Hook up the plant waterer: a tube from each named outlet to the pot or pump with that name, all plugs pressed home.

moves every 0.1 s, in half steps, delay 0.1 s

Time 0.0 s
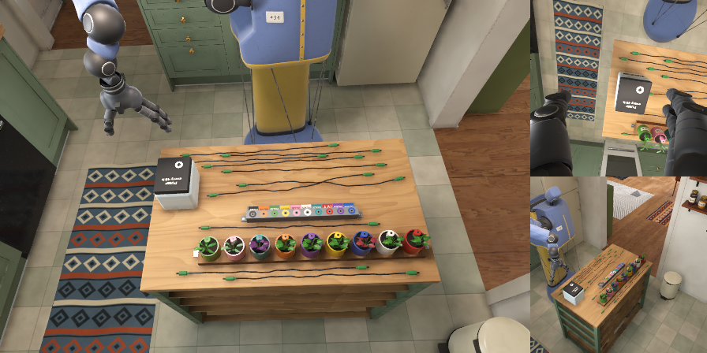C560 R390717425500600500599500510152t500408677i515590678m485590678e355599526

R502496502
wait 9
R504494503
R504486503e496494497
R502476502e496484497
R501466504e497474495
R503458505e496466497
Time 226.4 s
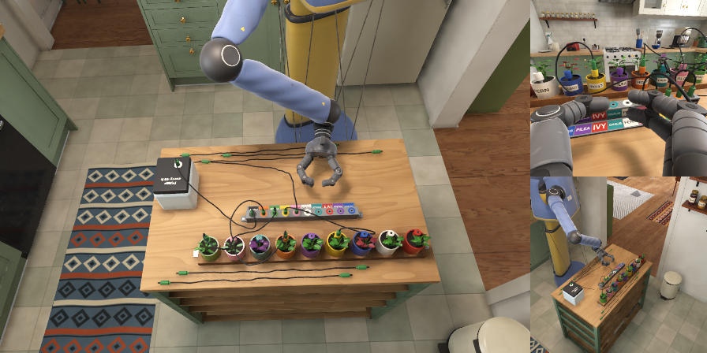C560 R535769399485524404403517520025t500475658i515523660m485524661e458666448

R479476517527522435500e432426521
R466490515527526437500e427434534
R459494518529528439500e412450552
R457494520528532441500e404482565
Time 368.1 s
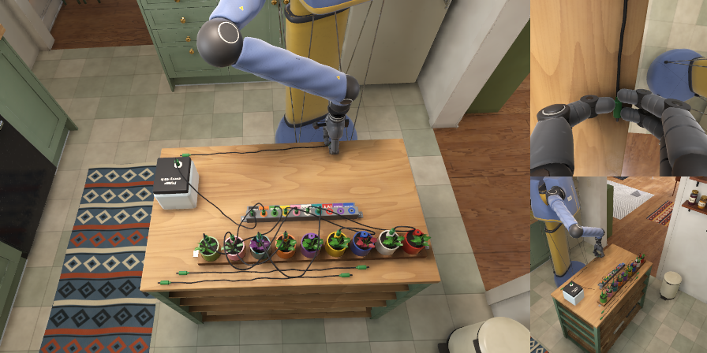C560 R554797457500600500496500600004t500484658i515508661m485513660e465652442

Rt500523484i500482487m500481488
R502500502t500523484i500481487m500480488
R502502502
R502502502t500523484
hold
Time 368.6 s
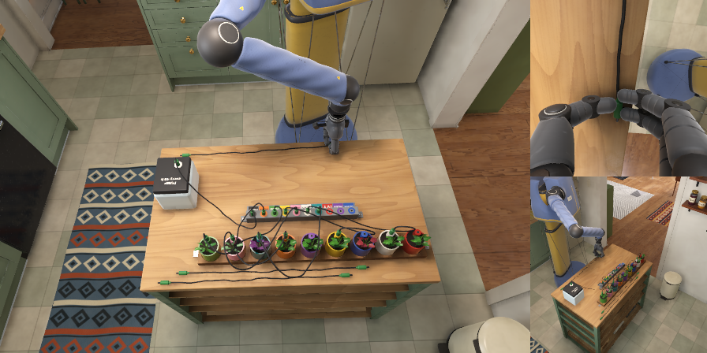C560 R554797457500600500496500600002t500486658i515507660m485513660e465652442

hold
hold
R502498502
hold
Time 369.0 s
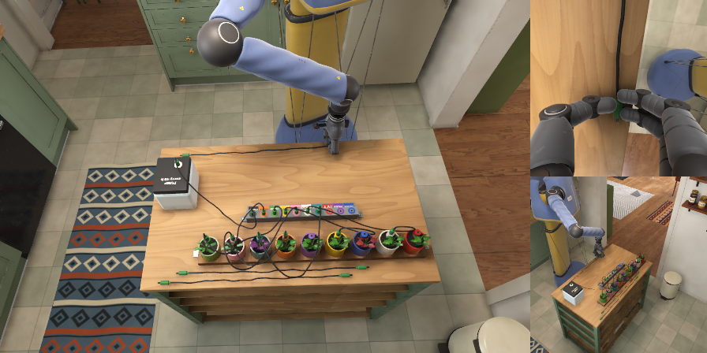C560 R554797457500600500496500600001t500486658i515506659m485514660e465652442

hold
hold
R502498502
hold
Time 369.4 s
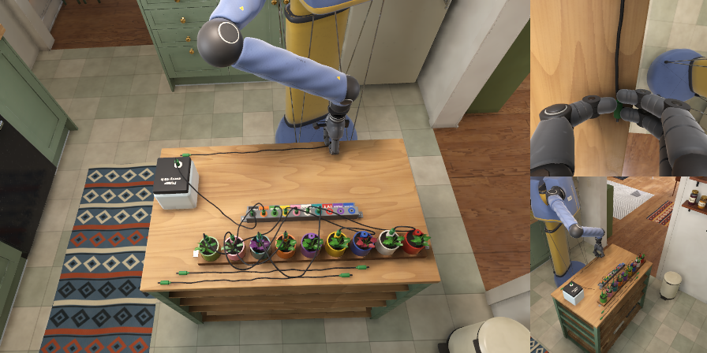C560 R554797457500600500496500600001t500486659i515506659m485513660e465652442

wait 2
Rt500523483m500479487
Rt500520485i500485490m500481489
Rt500510493i500496496m500491495
Rt500499499i500507500m500500499
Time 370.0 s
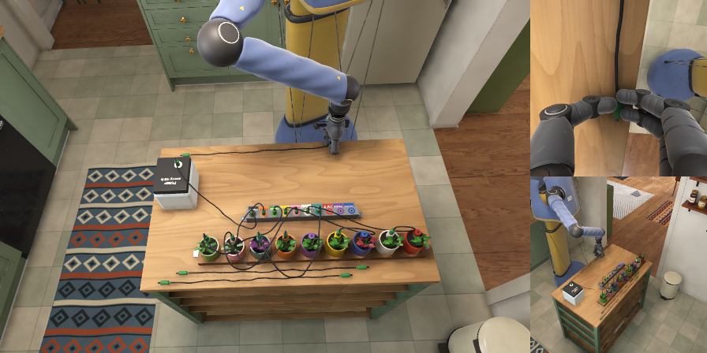C560 R554797457500600500496500600001t500486659i515506659m485513660e465652442

Rt500496500i500511501m500504500
Rt500495501i500510501
Rt500495501i500508501m500504500
Rt500498500i500503500m500502500
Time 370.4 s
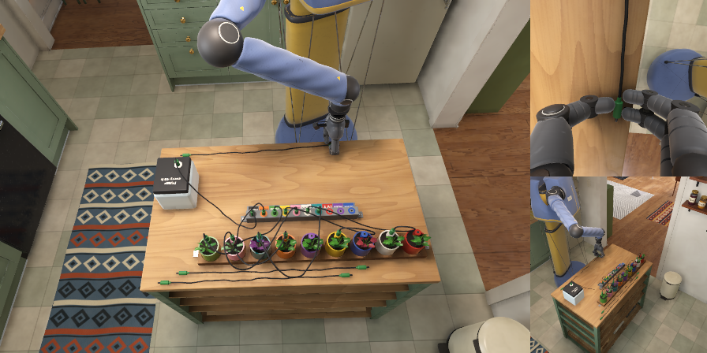C560 R554797456500600500496500600013t500481659i515517660m485517660e465652442

Ri500499500m500500499
Rt500501500i500499500m500499500
R505496505t500502500
Rt500505500i500495500m500495500
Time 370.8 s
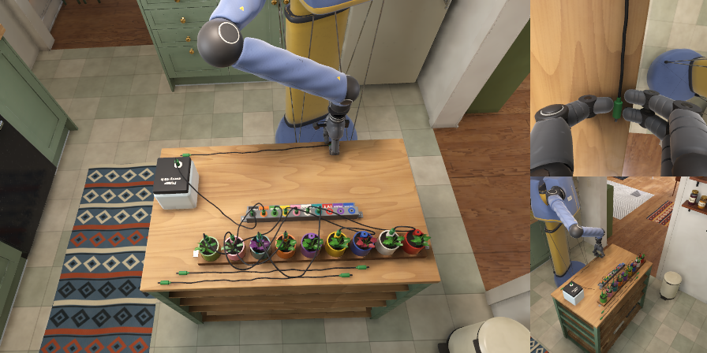C560 R555797457500600500496500600013t500482659i515517660m485517660e466652442

Rt500505500
R502498502t500504500i500495500m500495500
Rt500498500i500495500m500500501
Ri500495500m500501500
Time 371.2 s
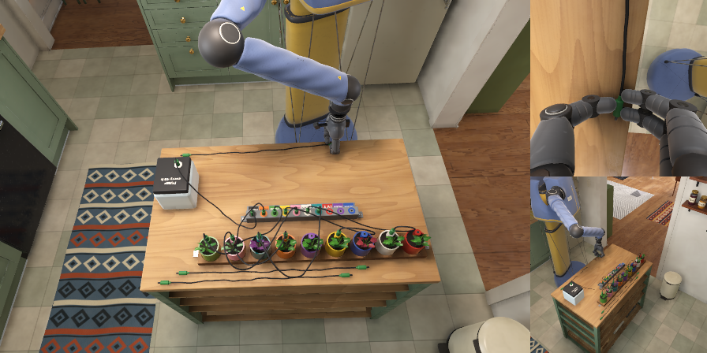C560 R555797457500600500496500600005t500485659i515512660m485514661e466652442

Rt500498500i500495500
Ri500495500
Rt500504498i500498498m500496498
R502500502
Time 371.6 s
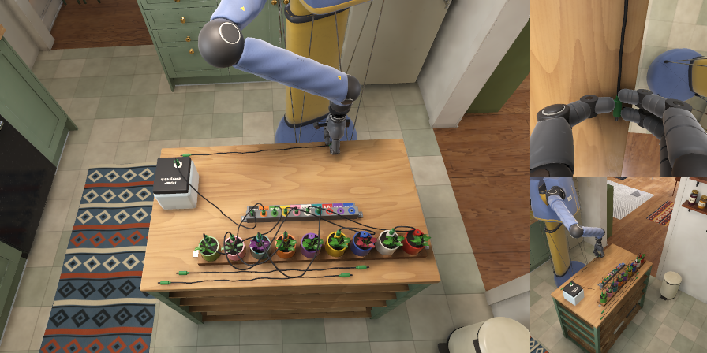C560 R555797457500600500496500600006t500483659i515508660m485514660e466652442

R502502502i500499498
R500502502m500497499
hold
hold
R499478504498500498500
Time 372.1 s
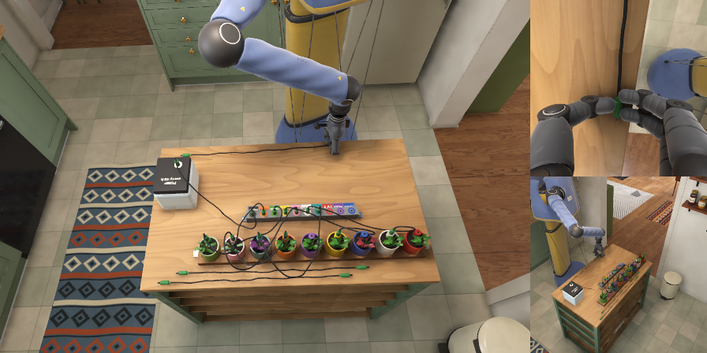C560 R555797457500600500496500600004t500484658i515509659m485513660e466653442

R499454504495496491500
R501432494488482486500i500497499
R499424480480466485500t500504499m500497499e423460533
R502434460469452488500e428466534
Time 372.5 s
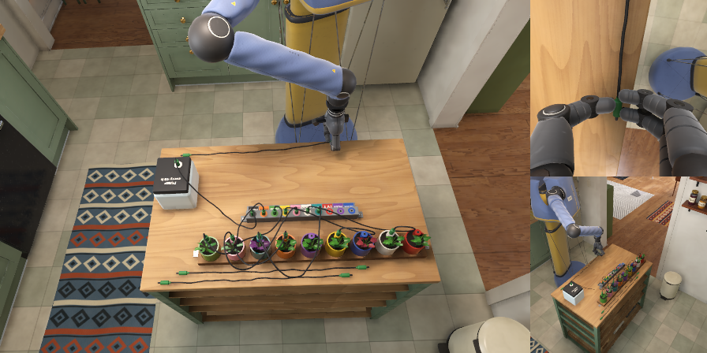C560 R555785454509599492483510598004t500484658i515509660m485513660e454646447

R504452444463444491500t500505498i500496498m500496498e432482539
R504464432458444498500t500506497m500495498e445492535
R500472425453448503500i500495497
R500476425450452509500i500494497m500494497e451522533
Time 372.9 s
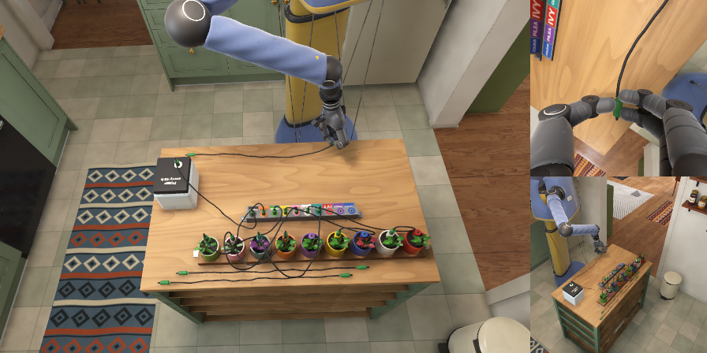C560 R556777441519594471450534579004t500485658i515509660m485513660e443643453

R498476425451458515500t500507496e455538532
R496476417448464523500e477530519
R493478406443470530500e497522504
R491480404440482536500t500509495i500493496m500492496e526518486
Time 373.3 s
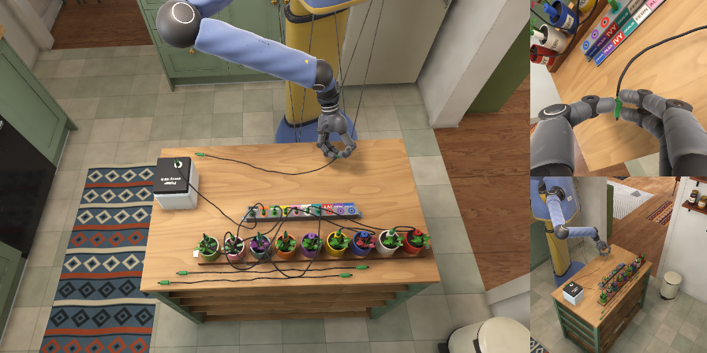C560 R555772422519581444424548544004t500485658i515509660m485513660e440648455

R487484403438496542500e562518462
R485488409438506542500e594510447
R483494421440514542500t500510495i500492496m500491496e618516438
R480502426443516546500e623540445
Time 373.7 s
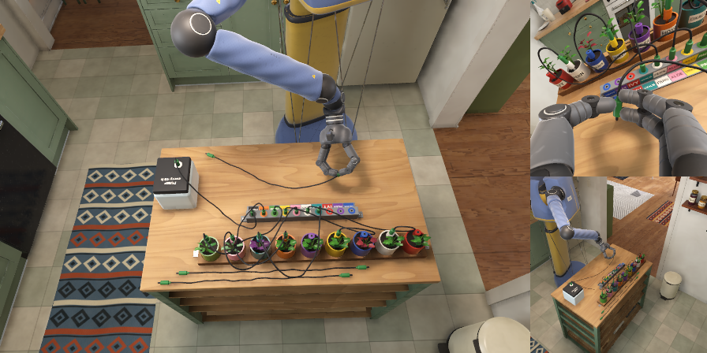C560 R551768400500553415410536523004t500485659i515509660m485513660e456653446

R482512429448514551500t500511494i500491495m500490495e619562456
R483526433457514550500e596588475
R486536443465518546500t500512493i500489494m500489495e578600491
R489538462475518533500e559592500
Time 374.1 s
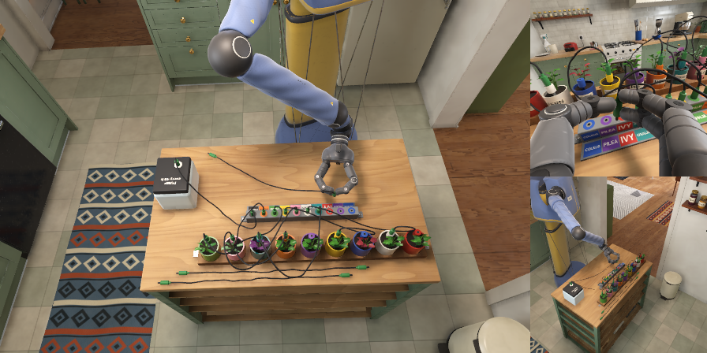C560 R545771384477517404404509524003t500485659i515509661m485513660e476668440

R493534479483514520500t500513492m500488494
R497522492491510509500t500514492i500488493
Rt500514491m500487493
R502500502t500515491
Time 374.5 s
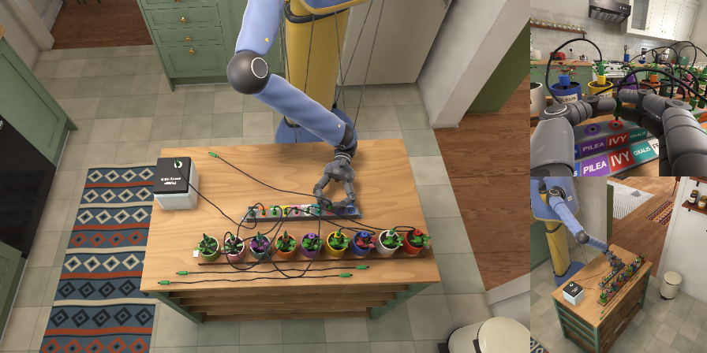C560 R544777379466503406406500534003t500485659i515508661m485513661e481679442

Ri500487492
Rt500516490m500486493
Rm500486492
R502496502
Rt500517489i500485491m500485492
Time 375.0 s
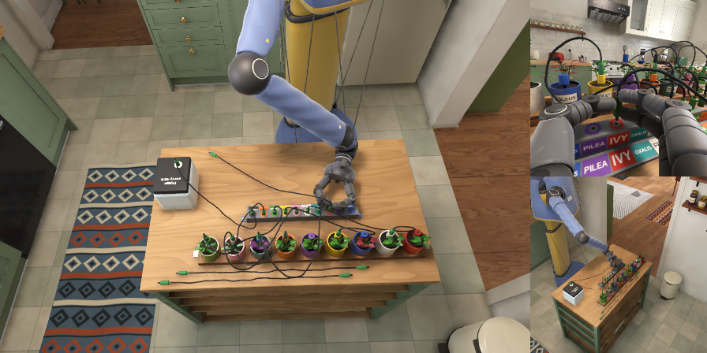C560 R544777379467503406406500533003t500485659i515508661m485513661e482679441

hold
R502500502498500502500
R502504500t500518488i500485490m500484491
R502508500498500502500
R502508502
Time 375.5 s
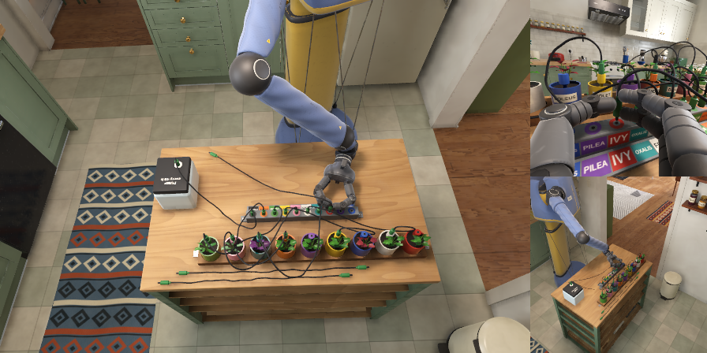C560 R544778379467502406406500533003t500485659i515508661m485513661e483680441

R501508504
R501506504
R502506502t500519487i500484489m500483490
Rt500521485i500482488m500482489
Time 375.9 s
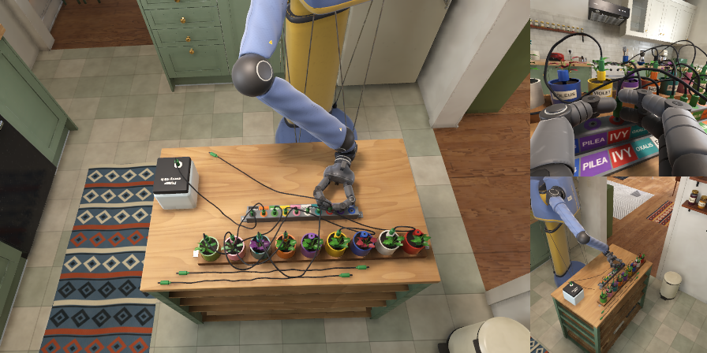C560 R544780379467501406406499533003t500485659i515508661m485513661e484681441

Rm500481489
Rt500522485
Ri500481487
Rt500523484m500480488
